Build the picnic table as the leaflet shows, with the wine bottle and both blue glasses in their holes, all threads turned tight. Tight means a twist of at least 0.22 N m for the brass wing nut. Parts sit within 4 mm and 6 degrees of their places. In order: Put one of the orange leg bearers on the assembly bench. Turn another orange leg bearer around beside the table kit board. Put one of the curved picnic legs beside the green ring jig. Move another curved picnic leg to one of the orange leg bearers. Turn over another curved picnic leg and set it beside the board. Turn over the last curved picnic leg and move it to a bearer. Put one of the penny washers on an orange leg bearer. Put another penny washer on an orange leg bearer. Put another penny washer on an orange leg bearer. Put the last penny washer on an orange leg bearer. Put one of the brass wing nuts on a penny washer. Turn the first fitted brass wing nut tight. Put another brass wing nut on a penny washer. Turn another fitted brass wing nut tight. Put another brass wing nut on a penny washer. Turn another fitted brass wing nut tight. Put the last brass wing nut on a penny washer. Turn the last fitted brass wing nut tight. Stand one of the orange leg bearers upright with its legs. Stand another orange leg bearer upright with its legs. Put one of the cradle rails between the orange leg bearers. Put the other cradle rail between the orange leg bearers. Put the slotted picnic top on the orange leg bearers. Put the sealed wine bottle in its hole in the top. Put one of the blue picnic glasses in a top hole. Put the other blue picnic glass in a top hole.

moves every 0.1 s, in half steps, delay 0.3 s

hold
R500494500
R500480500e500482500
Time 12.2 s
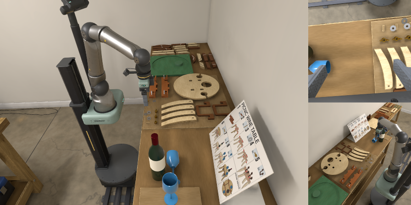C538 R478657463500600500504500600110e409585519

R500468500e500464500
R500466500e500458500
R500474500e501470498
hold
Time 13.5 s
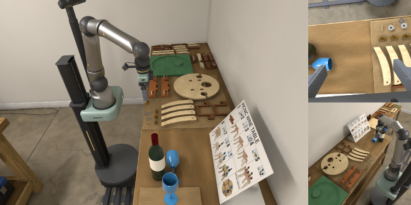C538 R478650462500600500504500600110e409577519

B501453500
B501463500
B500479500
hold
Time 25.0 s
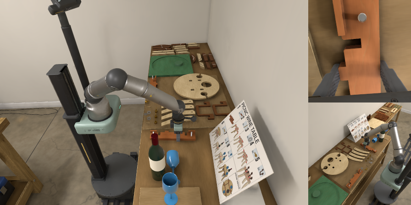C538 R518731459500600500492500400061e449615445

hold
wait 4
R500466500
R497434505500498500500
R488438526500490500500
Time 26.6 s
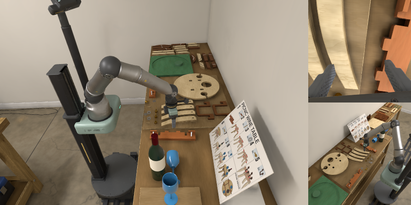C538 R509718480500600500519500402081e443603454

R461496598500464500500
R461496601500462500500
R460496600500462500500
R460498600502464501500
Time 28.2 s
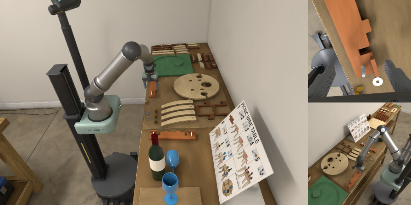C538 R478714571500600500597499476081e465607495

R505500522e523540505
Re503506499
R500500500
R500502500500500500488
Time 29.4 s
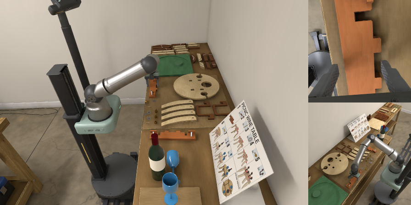C538 R479725590500600500600500497069e482632506

hold
hold
R500500500500500500460
R500500500500500500460
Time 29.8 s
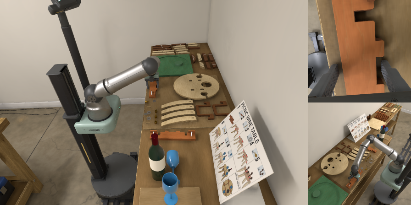C538 R479728590500600500600500497069e483634507

R500500500500500500460
R500500500500500500490
R500500500500500500490
R500500500500500500490
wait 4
R500476500
R500456500500506500500
R500464500500538500500
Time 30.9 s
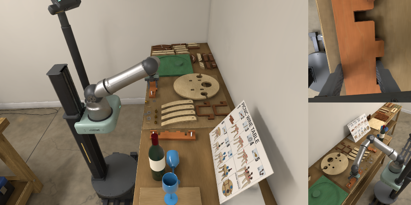C538 R479728590500600500600500497049e483634507

R500486500500570500500
R497498501500584500500e488478511
R497498501500586500500
R499498502500586500500
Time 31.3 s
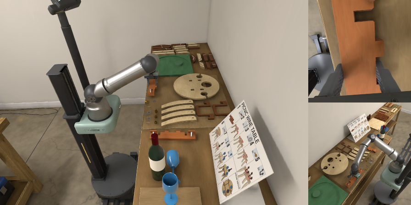C538 R479723590500600500600500491049e481630506

R497498501500584500500
R497500501500584500500
R498500499500586500500e484478514
R499498502500586500500
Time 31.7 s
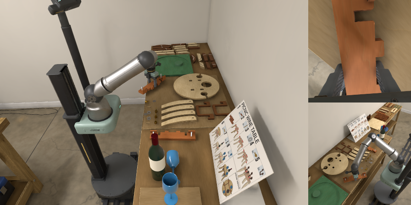C538 R479722590500600500569500428049e478624509

R499498502500586500500
R497498501500586500500
R497498501500586500500
R498498499500586500500e482480517
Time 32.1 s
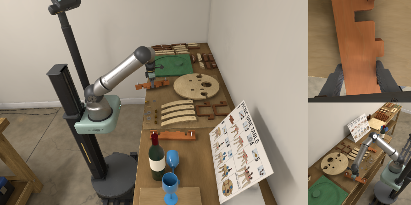C538 R479722590500600500510500401049e474619512

R497498501500586500500
R497500501500586500500
R499500502500586500500
R500500500500586500500
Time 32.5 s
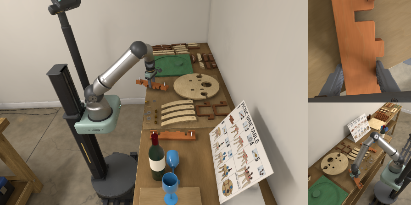C538 R478722591500600500446500416049e469613516

R499500502500584500500
R497512501500572500500
R500526500500556500500
R500528500500530500500
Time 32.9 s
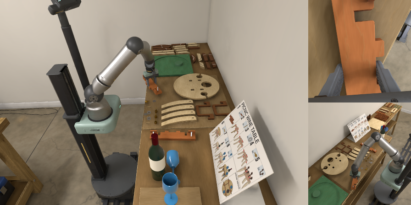C538 R478722591500600500406500467049e463608521

R500520500500510500500
R498510499
R500504500
R500500500
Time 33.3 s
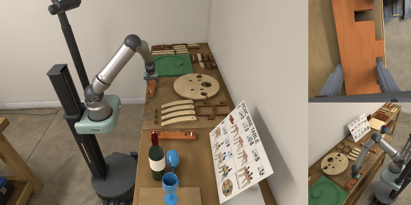C538 R478727591500600500400500509049e461607526

hold
R500500500500500500521
hold
hold
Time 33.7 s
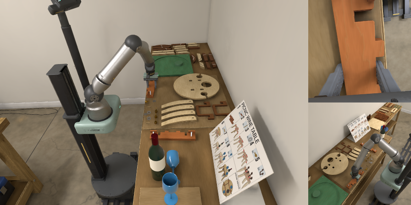C538 R477728591500600500400500510049e462608527

hold
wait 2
R500464500e493486481
R500434500
R499452497
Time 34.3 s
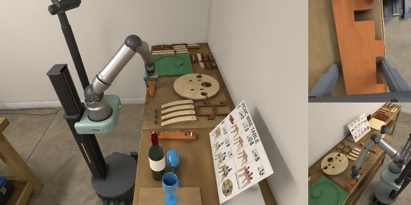C538 R477728591500600500400500510070e462608527

R500486500
hold
hold
R531500470500522500478
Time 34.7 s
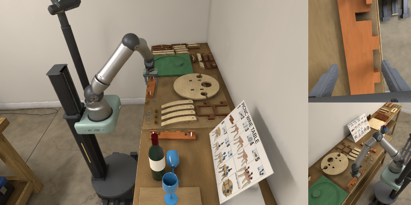C538 R477719591500600500400500510070e459604523

R563498438500546500500
R576496425502554501500
R575498427500552500500
R575498427500552500500
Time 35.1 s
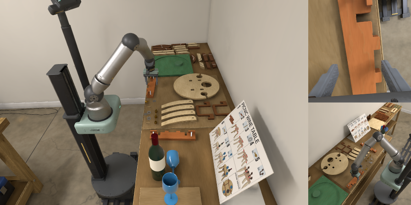C538 R478719590500600500401500512070e459603521

R573498428500552500500
R575498427500552500500
R574498429500552500500
R573496428498552499500
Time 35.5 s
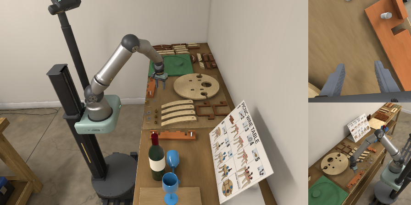C538 R497719572499600500416499554048e460602513

R573496428498552499500e514512471
R574498429500552500500
R575500427500552500500
R573498428500552500500
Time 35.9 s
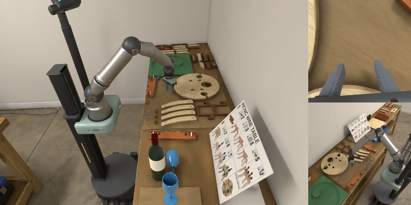C538 R513718556500600500444500583048e462603507

R568498432500548500500
R543498459498528499500
hold
R500498500501500498500
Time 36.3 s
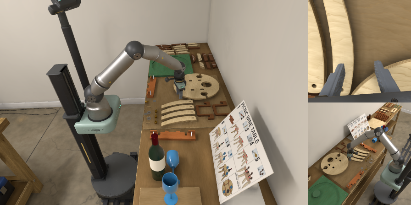C538 R528717542499600500476500597048e466608501

hold
R500500500500500500500
R501504503
R499524502
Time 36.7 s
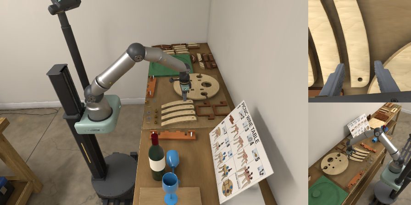C538 R535717535500600500494500600048e468609500

R499544502498500499500
R501546503
R499536502
R500524500
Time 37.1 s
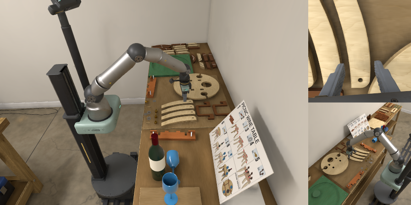C538 R535719535500600501494499600048e468610500

R500518500
hold
R501502498
hold
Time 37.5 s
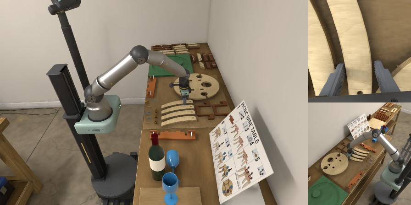C538 R535727535500600500494500600048e471614502

hold
R500500500500500500460
R500500500500500500460
R500500500500500500460
hold
